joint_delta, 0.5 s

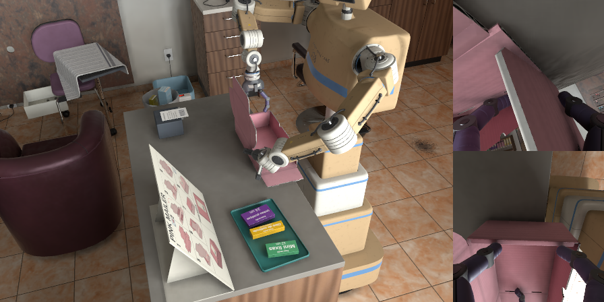R joints 100 16 -106 109 -66 4 2, 336 -96 968, 0 15 -99, -100 -2 0, 73, tips 0 -44 145, 0 46 145. L joints 71 40 -109 81 -20 36 -67, 384 108 902, -9 -85 -53, 90 -30 32, 60, tips 0 48 146, 0 -28 144. Torso joints 566. Base. Camera 779 1359 1924, -17 -78 -61, -97 25 -5

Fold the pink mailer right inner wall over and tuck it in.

R501500503504497499504496t500501502i500496504 L501504502506498498500514t500497500i500484503 T499 B500500500
